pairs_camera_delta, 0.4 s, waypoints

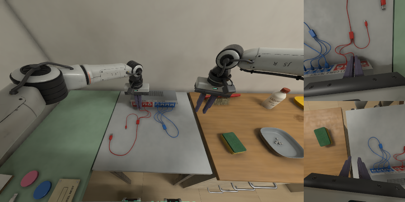R 241 43 501, 0 70 71, -96 -20 19, 25. L -80 34 646, 0 70 72, -100 -2 1, 5. Base. Head 1 46. Camera 528, 0 -70 -72

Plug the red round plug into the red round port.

L: position x=+0 y=-10 z=+9 rotation rx=+1.2 ry=+0.3 rz=+0.3 grip=-4 | base forward=+0 left=+0 turn_left=+0.0
